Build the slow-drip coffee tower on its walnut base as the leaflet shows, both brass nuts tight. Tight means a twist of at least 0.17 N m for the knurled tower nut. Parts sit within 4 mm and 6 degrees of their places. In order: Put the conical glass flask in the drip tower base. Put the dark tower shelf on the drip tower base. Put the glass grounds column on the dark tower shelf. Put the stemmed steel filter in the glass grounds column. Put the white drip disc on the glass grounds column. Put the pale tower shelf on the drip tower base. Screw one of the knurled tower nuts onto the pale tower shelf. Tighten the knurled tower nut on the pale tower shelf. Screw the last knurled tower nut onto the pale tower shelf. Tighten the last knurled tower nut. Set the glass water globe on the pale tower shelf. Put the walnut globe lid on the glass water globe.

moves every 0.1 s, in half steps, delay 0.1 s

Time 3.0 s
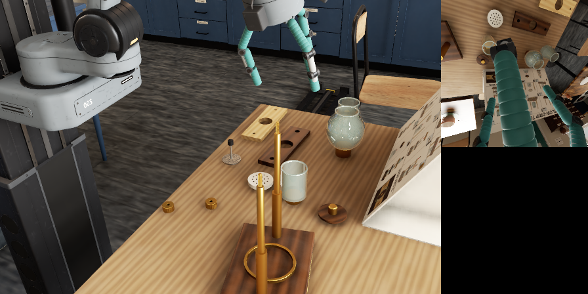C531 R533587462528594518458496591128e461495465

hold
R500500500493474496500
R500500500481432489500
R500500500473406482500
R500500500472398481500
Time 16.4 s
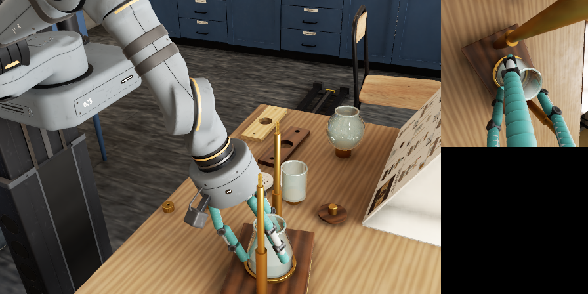C531 R514640401537593502592463508075e451528419

R504500495
R505498497500500500500
R504498498
R504498498
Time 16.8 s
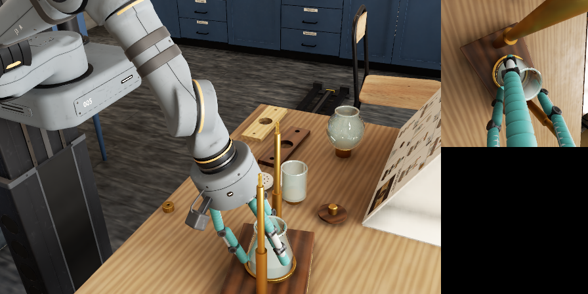C531 R514640400536593502593463508075e452529418

R506498500
R504498501
R502498501
hold
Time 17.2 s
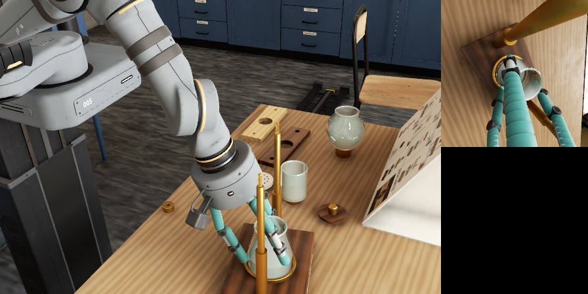C531 R514640400536593502593464507075e452529418

R502498501
hold
hold
R500504500
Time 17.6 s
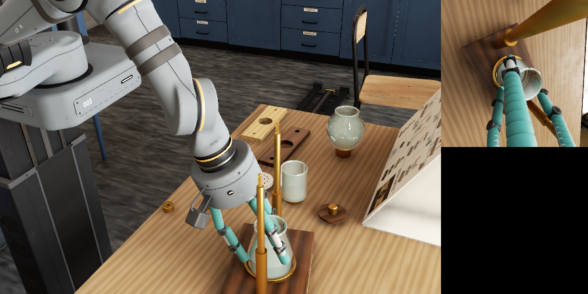C531 R514640401537593502593463508075e452528419

R500508500
hold
hold
R500506500500500500513
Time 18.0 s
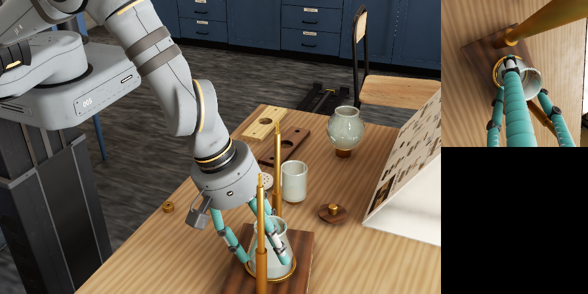C531 R514640401537593502593463508075e452529418

hold
hold
R500500500
hold
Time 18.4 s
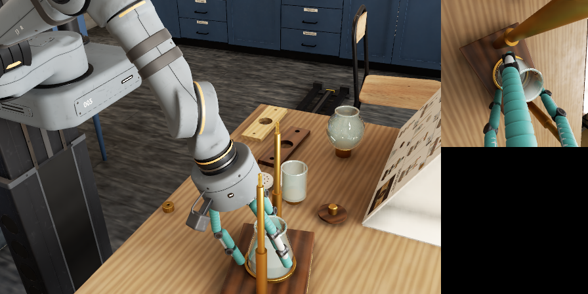C531 R515641401537593502593463508088e452529418

hold
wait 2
R500486500
R500472500
R497458500
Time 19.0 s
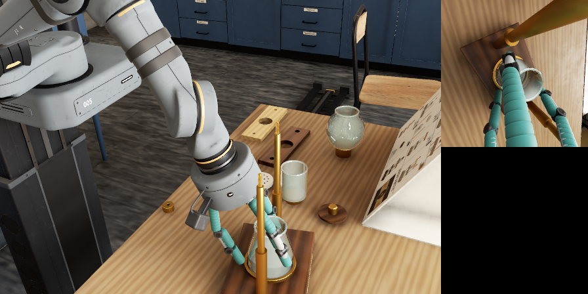C531 R515640401537593502593463508088e452529419

R490448502
R477436509497506503500
R462426517495512506500
R454418529495514506500
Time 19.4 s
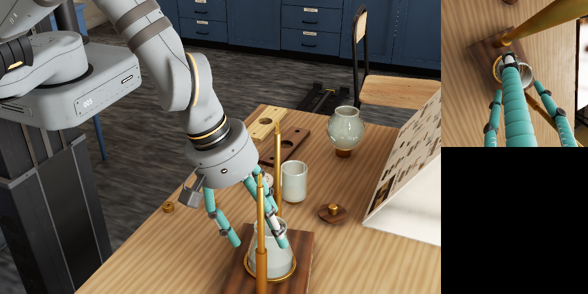C531 R512629401537593500593463506088e447519421

R451416539493516508500
R457424556495516509500
R473436569496514507500
R495460585498514506500
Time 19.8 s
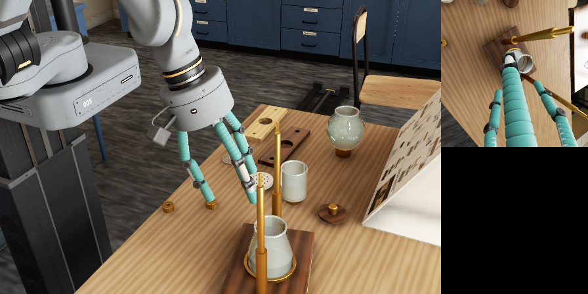C531 R502611410533594492594467497088e437503433

R516484598502514504513
R533506602506514502500
R542520599509512502500
R544528596511512502500
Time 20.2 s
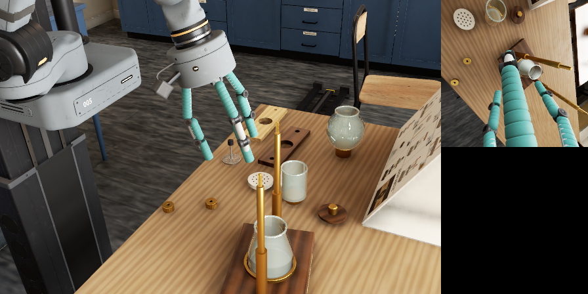C531 R504606430530595490594469487096e437499443

R548534594513514500500
R550538593511512499500e561532534
R549540590510512501500
R548542588510512501500
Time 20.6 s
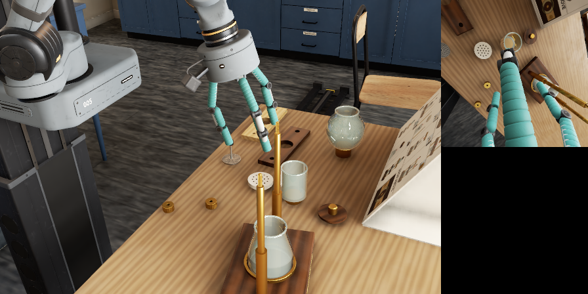C531 R515613450528596494593472475101e451503451

R548544588510512501500
R545546589510512503500
R542546589509512508500
R538548588508514512500
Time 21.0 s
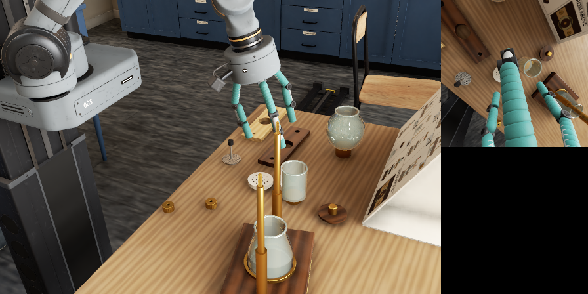C531 R525623470525597499590476464101e465511460

R535550588507514516500
R533550591506512518500
R530550589501512517500
R525552585500512516500
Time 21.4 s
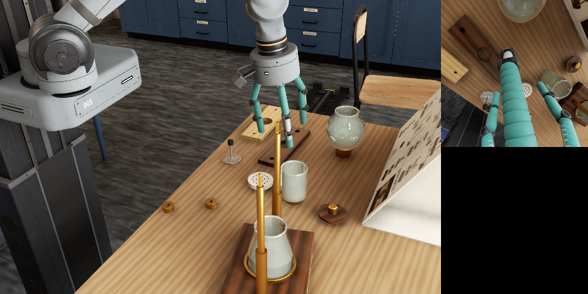C531 R533634489512599501588490454101e482522473

R521550576498512514500
R514540551499508510500
R506528526499504504500
R501512508
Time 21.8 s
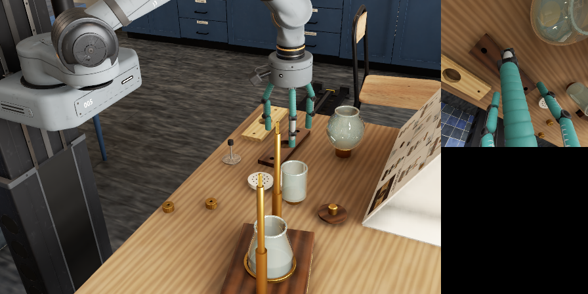C531 R537644505500600500585500447101e495533486

R500502503501500498500
R500500500
hold
R501502498
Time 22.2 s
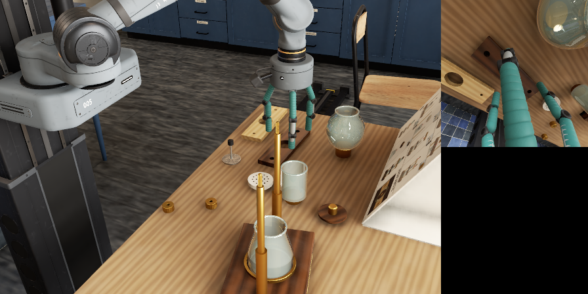C531 R537646507500600500584500446101e496535487

R501508498
R501518498
R502528501e504526501
R502534501
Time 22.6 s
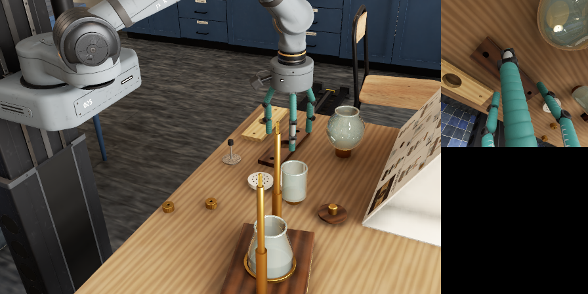C531 R537648506500600500584500446101e497536487

R500528500
R500518500
R500508500
R500502500
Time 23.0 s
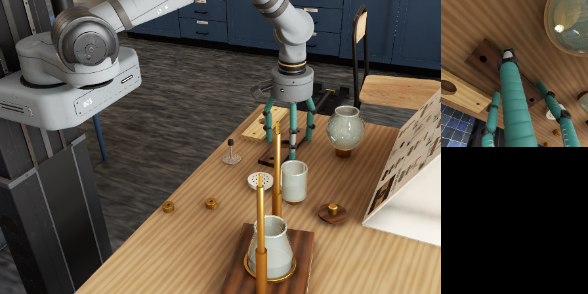C531 R538654507500600500584500446101e498541488

R500500500
R500500500500500500471
hold
hold
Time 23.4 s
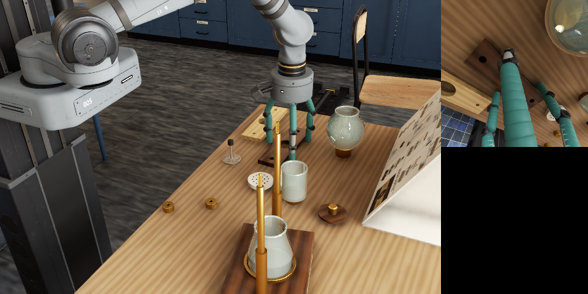C531 R538654507500600500584500446097e498541488

hold
hold
hold
hold
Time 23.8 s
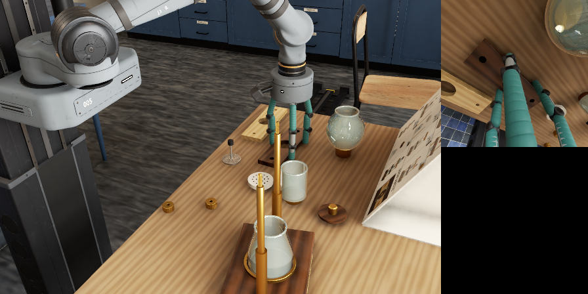C531 R538654507500600500584500446081e498541488

hold
hold
hold
R500486500
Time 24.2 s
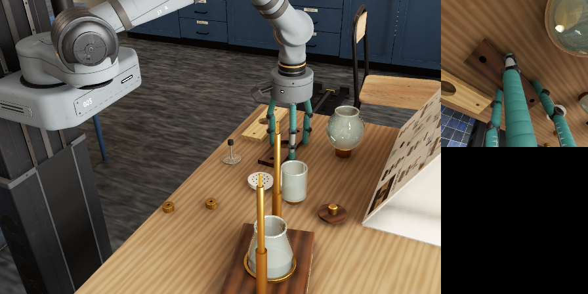C531 R538654507500600500584500446081e498541488

R498472496
R490456475500498500500
R481446455500496500500
R472436434502494501500
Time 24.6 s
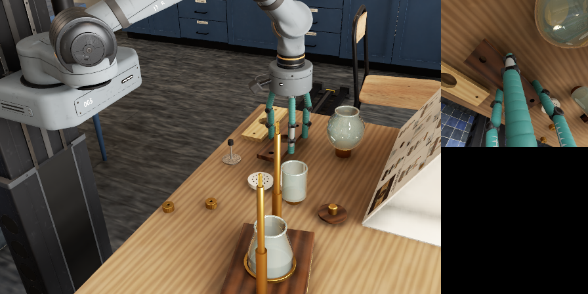C531 R536647503501600500585499447080e496537486

R466434423502492501500
R462434418499492502500
R461436416499494502500
R461438416500494503500
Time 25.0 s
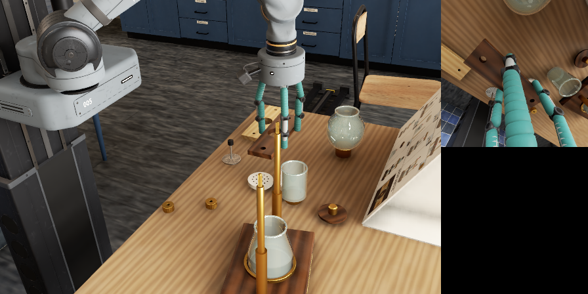C531 R529633486502600500588499452080e486523473

R461440416499492504500
R461440414497492503500
R461440414499492502500
R459440412499492502500
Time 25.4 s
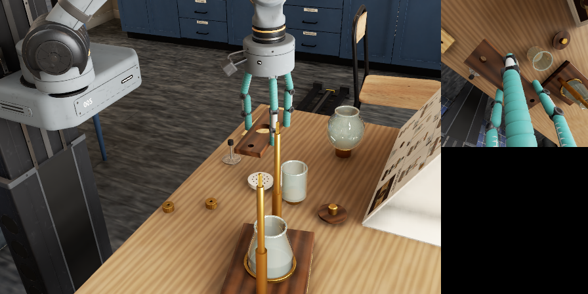C531 R521620468501600500590499457080e475512461

R459442412499494502500
R460444411500494503500
R462444409500492503500e447482454
R463444408499492502500
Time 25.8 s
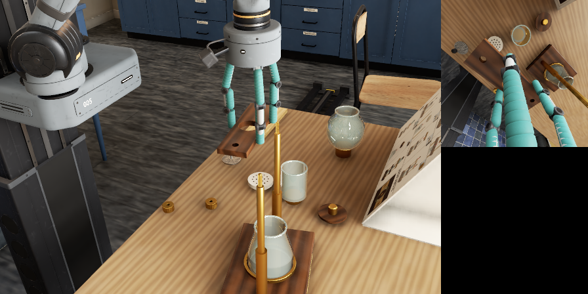C531 R512607449501600501593499462080e462504450

R463444408499494502500
R467444409499494502500
R470446409499492502500
R471446404499492502500
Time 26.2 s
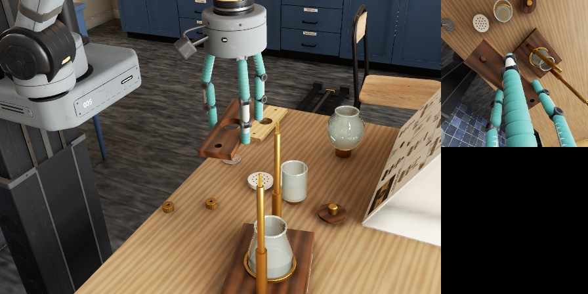C531 R504595430501600501595499468080e451501442

R472446407499494502500
R475452415499494502500
R480464428499494502500
R488484453
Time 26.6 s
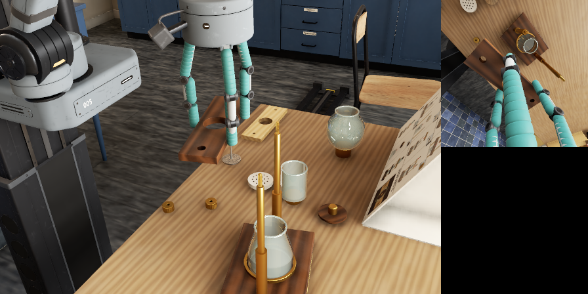C531 R498584411501600501596499473080e445500435

R494498476
R499502492
hold
hold
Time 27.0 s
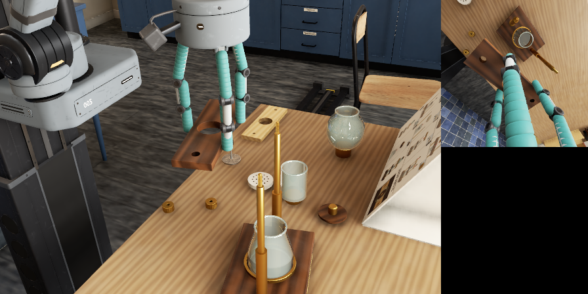C531 R497583406500600500597500474080e445500432

hold
R514500499
R531500495
R553502487
R570504483
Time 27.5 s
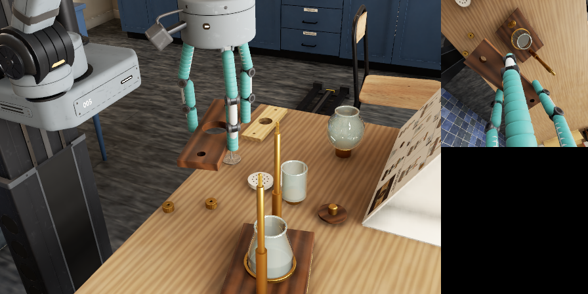C531 R500583405500600500597500474080e448502432

R575506483
R568506485
R549512489
R529518493
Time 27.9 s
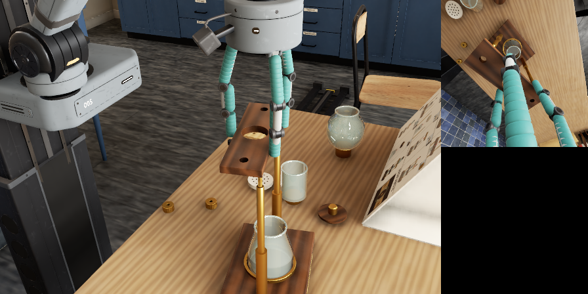C531 R515584402500600501597501474080e463509429

R511524496
R503526497
R500524500
R499520502
